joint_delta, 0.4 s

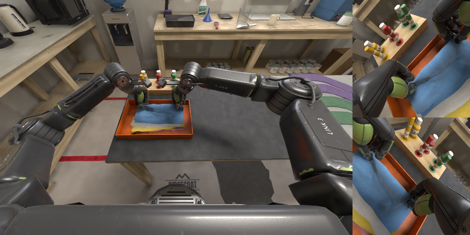R joints 86 22 -90 91 -110 70 -124, 513 -2 51, -24 2 -97, 93 31 -22, 0, tips 16 44 122, 22 55 125, 4 54 124, -13 50 122, -27 52 110. L joints 62 40 -56 100 59 -86 37, 516 166 50, -23 0 -97, -95 24 22, 0, tips 16 -41 123, 22 -55 126, 4 -52 125, -13 -47 122, -28 -49 109. Torso joints 354. Base. Head 0 52. Camera 99 1 495, 61 0 -79, 0 -100 0

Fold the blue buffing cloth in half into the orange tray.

R502504499511483494510501t500493501i499503499m500507501r500508500l500505500 L497504501510489507504500t499504500i499497499m500493500r500489501l499490501 B500500500 E500500
